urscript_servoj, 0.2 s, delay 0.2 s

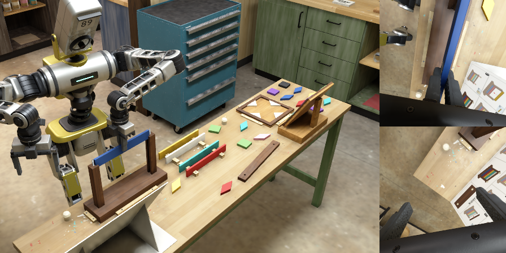R joints 132 62 -123 102 -71 91 -116, 420 -330 331, 0 0 -100, 49 87 0, 110. L joints 106 15 -103 103 103 -79 3, 379 3 246, 0 0 -100, 99 16 0, 8. Torso joints 458. Base. Camera 1556 -586 1225, -65 51 -56, 61 79 1
servoj([2.3010, 1.0815, -2.1474, 1.7765, -1.2409, 1.5936, -2.0303]) # right
rq_move(0) # right
servoj([1.8426, 0.2697, -1.7902, 1.7927, 1.8003, -1.3795, 0.0576]) # left
rq_move(235) # left
set_torso([0.458])
set_base([0.000, 0.000, 0.0000])

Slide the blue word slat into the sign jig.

servoj([2.3020, 1.0817, -2.1471, 1.7764, -1.2405, 1.5947, -2.0304]) # right
servoj([1.7268, 0.2429, -1.8963, 1.7841, 1.6637, -1.2620, 0.0881]) # left
rq_move(255) # left
set_base([0.000, 0.000, -0.0005])
